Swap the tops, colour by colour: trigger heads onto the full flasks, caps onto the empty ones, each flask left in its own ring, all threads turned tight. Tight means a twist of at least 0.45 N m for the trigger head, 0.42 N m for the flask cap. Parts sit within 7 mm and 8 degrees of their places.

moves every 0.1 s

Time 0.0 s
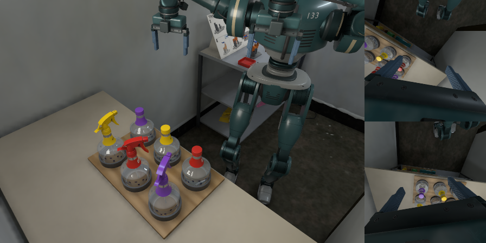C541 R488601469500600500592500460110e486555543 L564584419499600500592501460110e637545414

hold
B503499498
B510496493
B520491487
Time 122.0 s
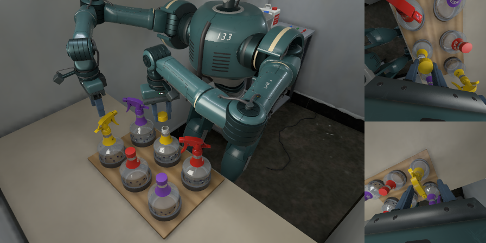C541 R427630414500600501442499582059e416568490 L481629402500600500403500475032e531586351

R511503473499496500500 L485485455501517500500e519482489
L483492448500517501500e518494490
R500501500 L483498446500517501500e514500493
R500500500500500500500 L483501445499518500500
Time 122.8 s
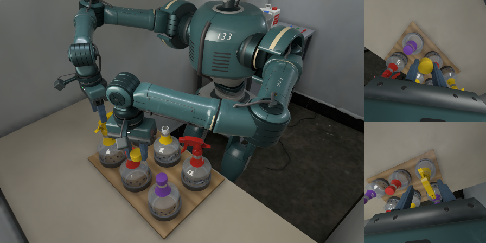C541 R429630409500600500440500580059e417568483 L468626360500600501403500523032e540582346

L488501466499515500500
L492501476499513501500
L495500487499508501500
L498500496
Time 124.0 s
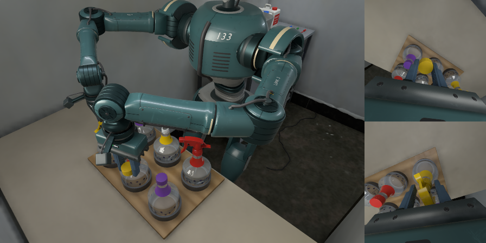C541 R430648410500600500440500580046e416576482 L464626348500600500409500541032e538582347

R500518500
R500510500500500500460
R499503500500500500460
R500501500500500500462
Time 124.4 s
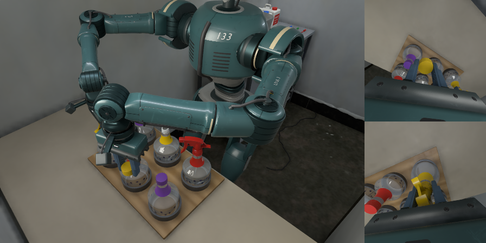C541 R430652410500600500440500580032e416578481 L464626348500600500409500541032e538582347

R500500500
hold
R498503498
R497507496
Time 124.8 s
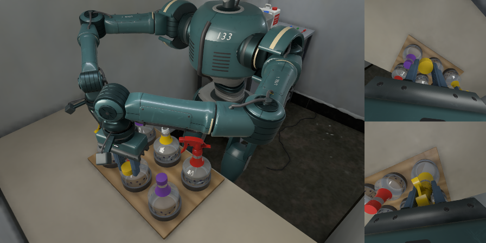C541 R430652410500600501440500580031e416579481 L464626348500600500409500541032e538582347

R497511495
R497514496499499501500
R498515497498491501500
R498515498498482500500
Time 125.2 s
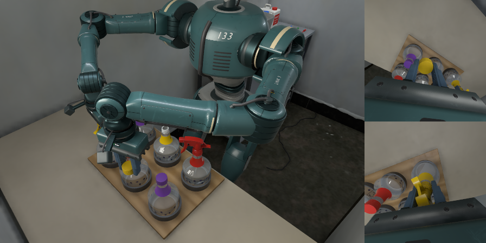C541 R429652409499600501434499575031e416579480 L464626349499600500409500541032e538582347

R499515498499472500500e500504499
R499515498500464499500e500504499
R499515498500457499500e500505499
R499515498500454500500
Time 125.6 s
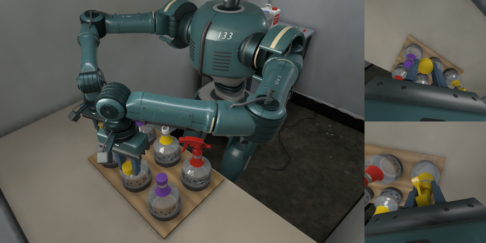C541 R430652409500600501405500530031e416578480 L464626349499600500409500541032e538582347

R499515499500457500500
R499515499500464500500
R498515499500478501500
hold
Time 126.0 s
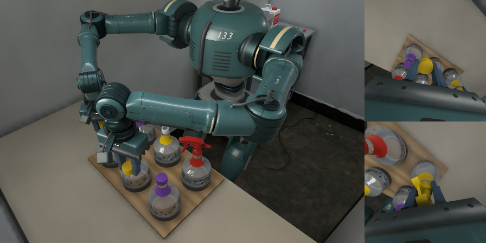C541 R430652409501600501401501489031e416579480 L464626349499600500409500541032e538582347

hold
hold
R500512502500476501500
R501509504500453501500
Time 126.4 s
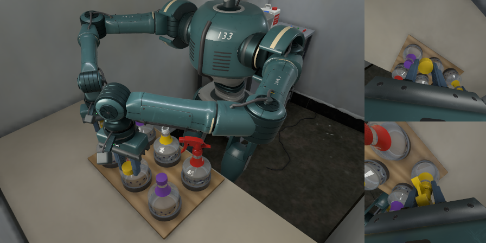C541 R430652409501600500406500466031e416579481 L464626349499600500409500541032e538582347

R501507504500444501500
R500505503501444501500e500500500
R500505501502443501500e501497496
R500505501502443501500
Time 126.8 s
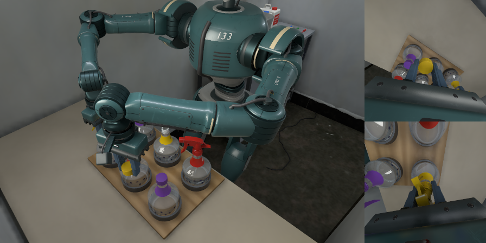C541 R430651410501600499462500408031e415579482 L464626348500600500409500541032e538582347

R499505501501443501500
R499505501501444501500
R499505500501444501500
R499505500500443501500
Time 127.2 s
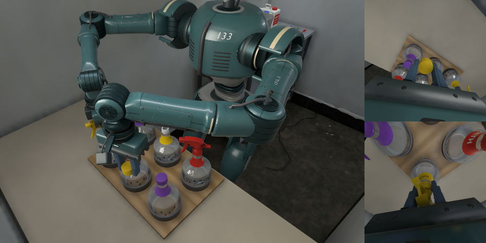C541 R430651410501600501542500409031e415579482 L464626348500600500409500541032e538582347

R499505500500443501500
R500505500500443501500e500499500
R500504499499443501500e500499500
R500504499499447500500e500501500
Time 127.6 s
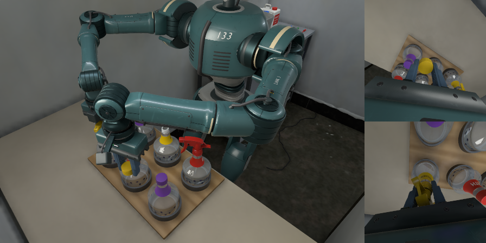C541 R430651411500600501595500470031e415579481 L464626348500600500409500541032e538581347

R500505499499464500500
R501505499499483500521
R501505499499494500500
hold
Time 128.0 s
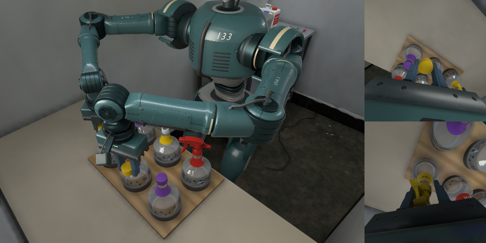C541 R430653410500600501600500493044e415580481 L464626348500600500409500541032e538582347

hold
R500495500
R500474500
R500451500499504500500
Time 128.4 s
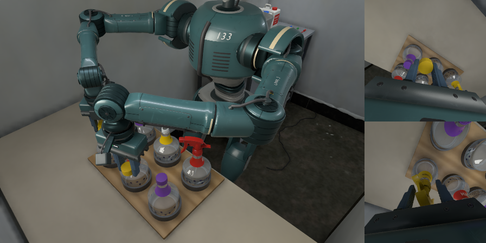C541 R430645410500600500600500493052e415578482 L464626348500600500409500541032e538582347

R500444500499524500500
R501452501500546500500e503476503
R500472500500556500500e503482500
R500491500500558500500e502490499
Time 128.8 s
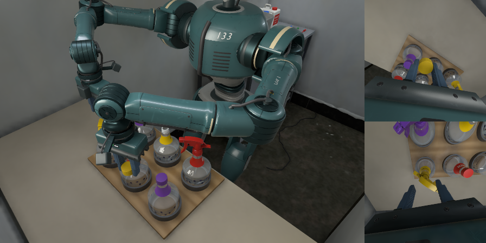C541 R430628410500600500574500433052e416568484 L464626348500600500409500541032e538581347

R500501500500558500500e501495500
R500501500499558500500
R500500500499558500500
R500500500499559500500e502493499
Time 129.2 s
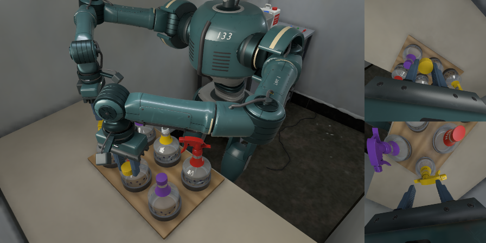C541 R430628410500600500497500400052e417566484 L464626348500600500409500541032e538581347

R500501499499559500500
R500500500499558500500
R500500500499558500500
R500500500500558500500e502493499
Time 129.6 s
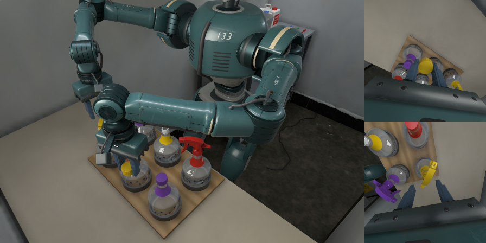C541 R430628410500600500428500430052e417564484 L464626348500600500409500541032e538582347

R500500500500558500500
R500500500499559500500
R500501500499559500500e502493500
R500500500499558500500
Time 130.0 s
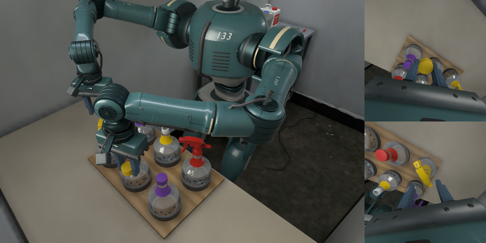C541 R430629410500600500402500521052e418561483 L464626348500600500409500541032e538581347

R500500500500558501500
R500500500500558500500e503492498
R500500500499558500500
R500500500499558500500
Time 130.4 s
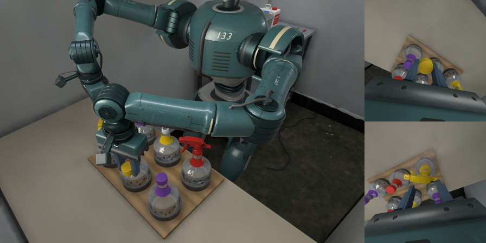C541 R430629410500600500452500588052e419558483 L464626348500600500409500541032e538581347

R500500500499559500500
R500500500500559500500e505489498
R500500500500558500500
R500503499500558500500
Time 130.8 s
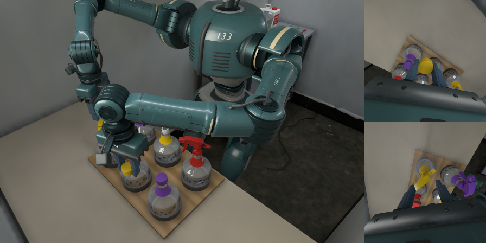C541 R430629410500600500537500593052e421554482 L464626348500600500409500541032e538582347

R500519499499558500500
R500537500499554501500
R500544500500534500500e499510487
R500540500500513500500
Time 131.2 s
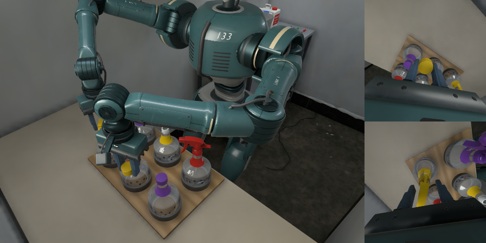C541 R430644410500600500584500554052e421556478 L464626348500600500409500541032e538582347

R500528500
R500516500500500500460
R500507500500499500460
R500502500500499500460
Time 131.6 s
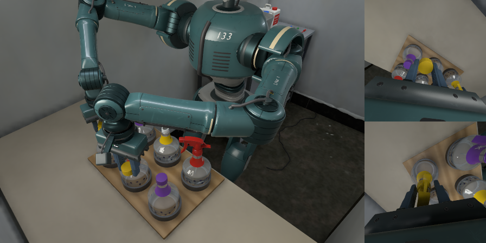C541 R430650410500600500585500553039e421559476 L464626348500600500409500541032e538582347

R500500500500500500460
R500499500500500500465
hold
R500500500499499500500
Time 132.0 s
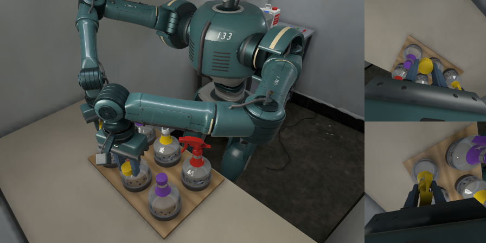C541 R430650410500600500584500554032e421559476 L464626348500600500409500541032e538582347

R499502500500492500500
R499504500500482500500
R500504500500465500500
R500504500500450500500
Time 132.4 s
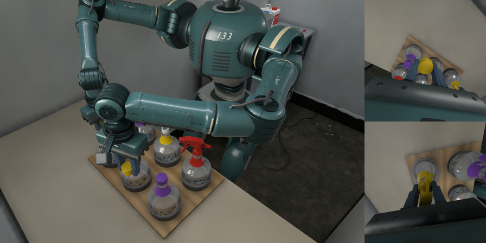C541 R430650410500600500559500581032e420561476 L464626348500600500409500541032e538581347

R500504500500444500500
R500504500500443500500
R500504500500442500500e498506502
R500504500500442500500e498506502
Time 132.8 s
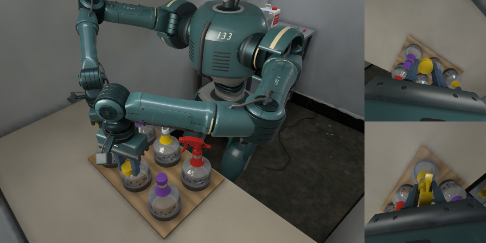C541 R430650410500600500489500599032e419564477 L464626348500600500409500541032e538582347

R500504500500442499500e498507501
R500504499501442499500
R500504499500442499500
R500504500500442499500
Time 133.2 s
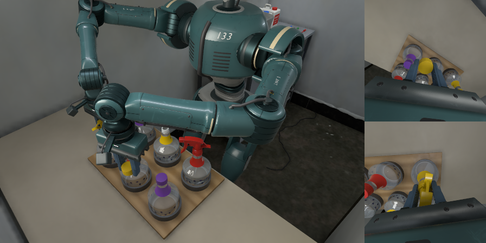C541 R430650410500600500412499548032e418566478 L464626348500600500409500541032e538582347

R501504500500442499500
R501504500501442499500e499505500
R501504500501442500500e499504500
R501504500501442499500e499505500
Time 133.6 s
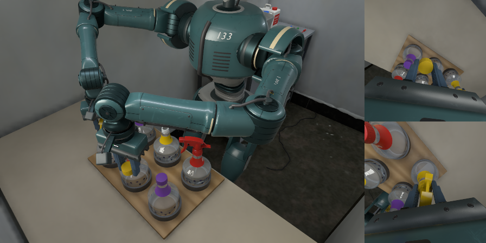C541 R430650410499600500406499466032e417568479 L464626348500600500409500541032e538582347

R501504500501442499500
R501504501501442499500
R501504501501442500500
R501504501502442500500
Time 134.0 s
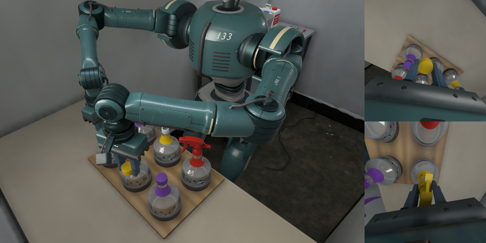C541 R430649410500600499464499407032e417570480 L464626348500600500409500541032e538582347

R501504501502442500500e500502498
R500504501502444500500
R501504501502454500500
R501503502501467500500
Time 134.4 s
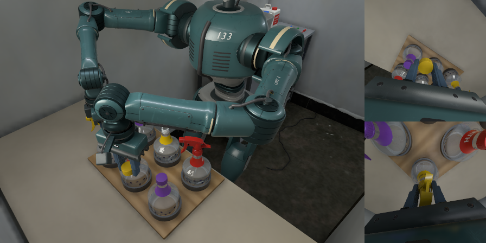C541 R430649410500600499536500407032e417571480 L464626348500600500409500541032e538582347

R500495502501482500500
R500485501
R501473500
R501469501
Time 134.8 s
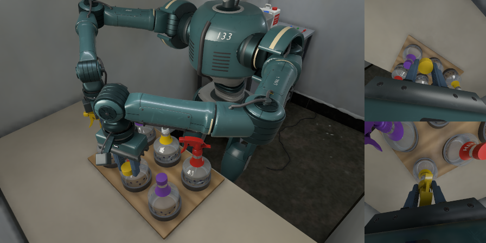C541 R430641410500600500545500411032e417569482 L464626348500600500409500541032e538582347

R500479501
R500493500
hold
hold
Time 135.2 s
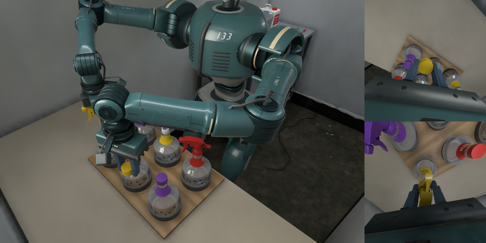C541 R430638410500600500545500411032e417567482 L464626348500600500409500541032e538582347

R500487500
R500473500e503486503
R500460500e505479504
R501452501
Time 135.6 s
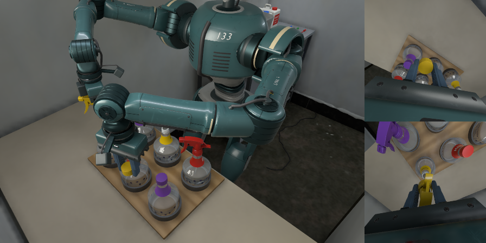C541 R430628410500600500545500411032e418562483 L464626348500600500409500541032e538582347

R504446501
R510446500
R529461500500501500500
R548481499
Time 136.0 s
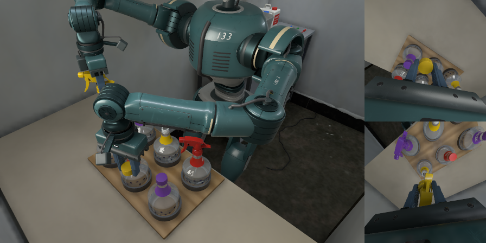C541 R439606410499600500544500410032e421553484 L464626348500600500409500541032e538582347

R558494499e511484485
R560499499e512485481
R560500499e514486478
R560501499e515487476
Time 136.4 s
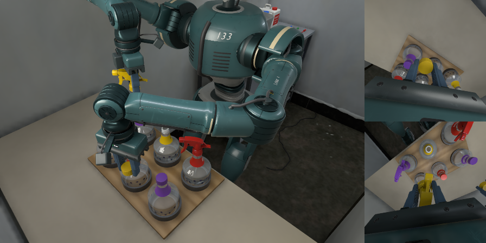C541 R465605410499600500544500410032e426547476 L464626348500600500409500541032e538582347

R556502500500501499500e517487475
R548503500
R531510500
R515515499
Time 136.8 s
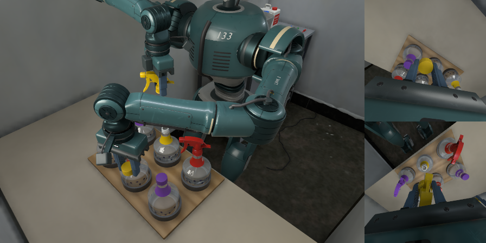C541 R481607410500600500543500410032e433542466 L464626348500600500409500541032e538581347

R504512500
R501504500
R500500500
hold
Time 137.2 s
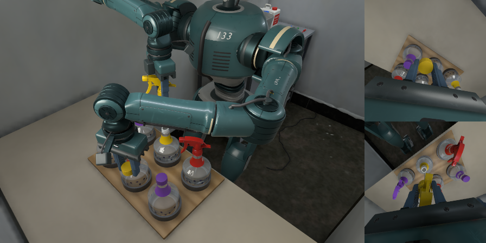C541 R483610410500600500543500410032e433544465 L464626348500600500409500541032e538581347

R500501500
R504505503
R507511505
R506521503
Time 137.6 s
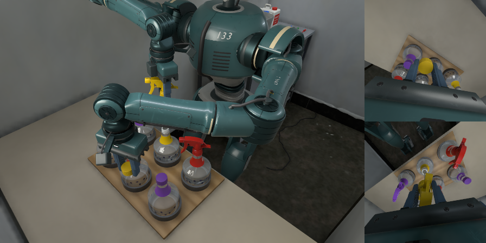C541 R485613411500600500543500410032e433544464 L464626348500600500409500541032e538581347

R502531500
R498539500e498513491
R496543500499500500500
R495540500498500500500
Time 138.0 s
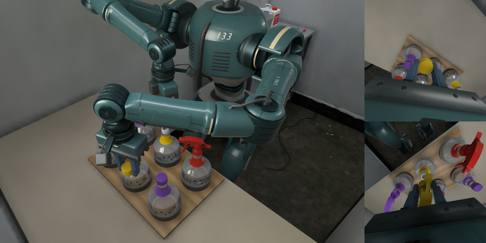C541 R484630411500600500543500410032e432550460 L464626348500600500409500541032e538582347

R495535499497500501500
R496531500496500501500
R499527501494500501500
R500520501492500501500
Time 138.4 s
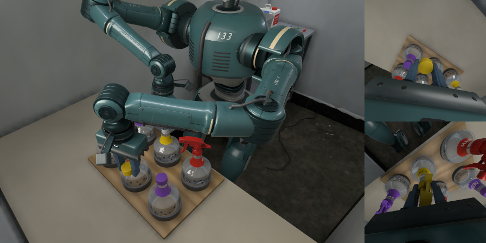C541 R483643412499600493543494410032e430556458 L464626348500600500409500541032e538582347

R500515501491498501500e498502502
R500511500495487502500e498501501
R500508499499473504500e500502498
R500506498501458506500e501501497
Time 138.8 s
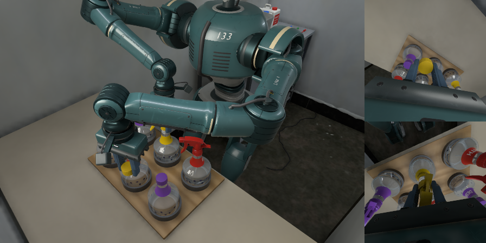C541 R483647412498599486567491426032e430557458 L464626348500600500409500541032e538582347

R501504497502448507500e502500497
R501503496503444507500e504501495
R501501496505443507500
R502501498509446505500
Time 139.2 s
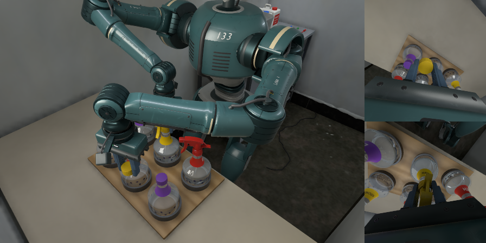C541 R483649411499599489599500490032e431557456 L464626348500600500409500541032e538582347

R502502500512453502500
R502504502509465501500
R501504502503477501500
R501506502
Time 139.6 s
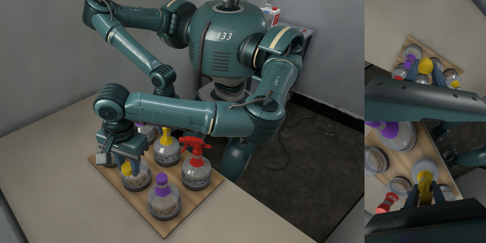C541 R484649411500600499590501543032e432560453 L464626348500600500409500541032e538582347

R500506502501499500500
hold
hold
R500507502501501500500
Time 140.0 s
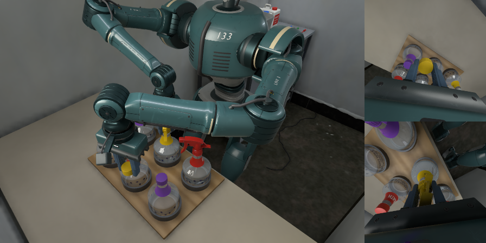C541 R484649411500600499591500542032e431560453 L464626348500600500409500541032e538582347

hold
hold
R500506502501524500500e503498497
R500506503500547500500e504495497
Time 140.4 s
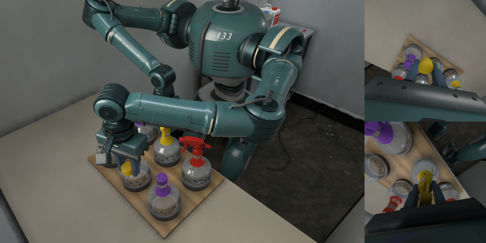C541 R483649410500600499598500520032e432560453 L464626348500600500409500541032e538582347

R500505503500556500500e504495497
R501505503500557499500e504496497
R501505502500558499500e504496497
R502505502500558499500e504496497
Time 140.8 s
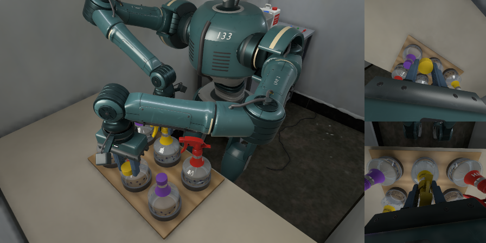C541 R483649411499600499580500441032e433557453 L464626348500600500409500541032e538582347

R502505502500557498500e505496497 L500500500
R502505502500557498500e505495497
R502505502499558498500e504495498
R503505501499558498500e505495497
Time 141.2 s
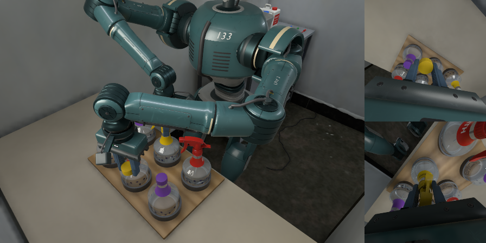C541 R483649411498600500509500400032e436553452 L464626349500600500409500541032e538582347

R503505501499557498500e506495497
R503505501498557498500e506494497
R503505500498557498500e505494498
R503505500498557498500e507493497
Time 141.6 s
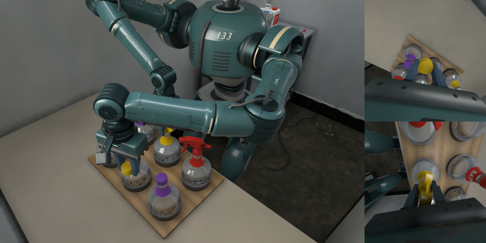C541 R483649411499600501433500426032e439550451 L464626349500600500409500541032e538581347

R502505500498558499500e509492497
R502505500498558499500e510491496
R502505500498558499500e511490496
R502505500498557499500e514489495
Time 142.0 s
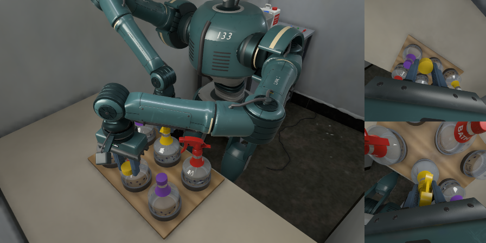C541 R483650411500600501400499502032e443545450 L464626349500600500409500541032e538581347

R501505500498557499500
R501505500498557500500
R501505500499557500500
R501505500499557500500
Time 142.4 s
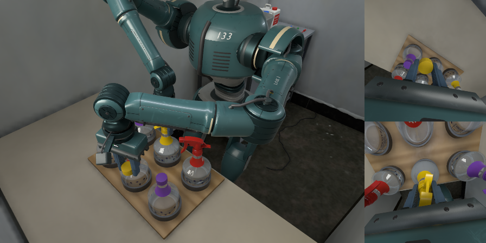C541 R483650411500600501434500575032e449540449 L464626349500600500409500541032e538582347

R501505500499558500500e525486493
R501505501499558500500
R502505501499557500500
R502505501499554500500
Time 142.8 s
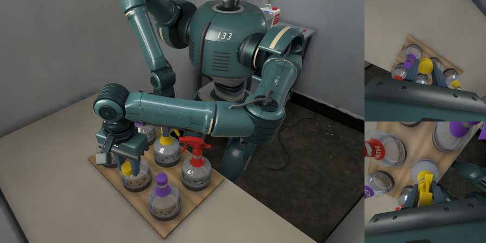C541 R483650411500600500512500599032e459534447 L464626348500600500409500541032e538582347

R501505501500537500500
R501505502500517500520
R501505502500506500500
hold
